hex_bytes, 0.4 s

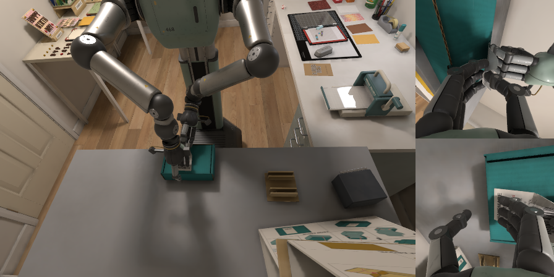R -191 747 366, -1 98 -18, 6 18 98, 50, tips 0 -35 145, 23 33 147, 0 33 146, -23 33 146. L -183 739 482, -24 44 -87, -1 -89 -45, 0, tips 0 7 143, 23 -2 145, 0 -7 147, -23 -2 145. Base. Camera 1666, -9 82 56, 99 11 0

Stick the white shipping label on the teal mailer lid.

8038328D28008008009A98008008008008008008008008008008008007F58007FC800800800FFF800800800800800800800800800800800800800800800
